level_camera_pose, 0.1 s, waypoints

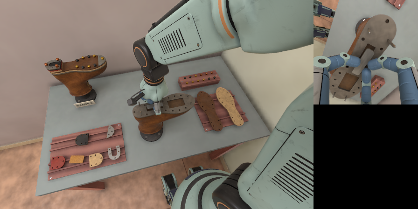R -9 498 290, 0 100 -1, -22 1 97, 13, tips 0 -20 133, 9 7 131, -10 7 131. Base. Head -14 60. Camera 747, 0 86 50, 100 0 0
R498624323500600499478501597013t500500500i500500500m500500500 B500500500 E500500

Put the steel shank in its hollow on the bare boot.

R498626323500600499477501597000t500504498i499497499m501498499 E498499
